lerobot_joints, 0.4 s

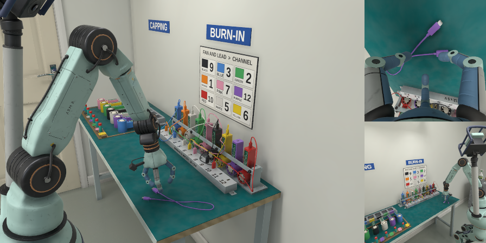R joints -18 18 127 -36 27 -13, 364 70 47, 12 -19 -98, 45 89 -11, 61, tips 0 -39 142, 33 19 141, -32 19 140. Torso joints 208. Base. Camera -26 -803 683, 45 81 -37, 87 -49 -1
{"j1.pos": -17.8, "j2.pos": 17.5, "j3.pos": 127.1, "j4.pos": -36.2, "j5.pos": 26.7, "j6.pos": -13.5, "grip.pos": 43, "thumb_x.pos": 0.0, "thumb_y.pos": -39.3, "thumb_z.pos": 141.8, "index_x.pos": 33.0, "index_y.pos": 18.9, "index_z.pos": 140.5, "middle_x.pos": -32.4, "middle_y.pos": 18.9, "middle_z.pos": 140.4, "t1.pos": 207.9, "forward.pos": 0.0, "left.pos": 0.0, "turn_left.pos": 0.0}

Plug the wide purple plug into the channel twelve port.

{"j1.pos": -14.3, "j2.pos": 18.6, "j3.pos": 124.3, "j4.pos": -7.5, "j5.pos": 26.0, "j6.pos": -32.2, "grip.pos": 22, "thumb_x.pos": 0.0, "thumb_y.pos": -28.1, "thumb_z.pos": 132.7, "index_x.pos": 20.4, "index_y.pos": 11.5, "index_z.pos": 132.6, "middle_x.pos": -20.0, "middle_y.pos": 11.6, "middle_z.pos": 132.4, "t1.pos": 207.8, "forward.pos": 0.1, "left.pos": 0.2, "turn_left.pos": 0.0}
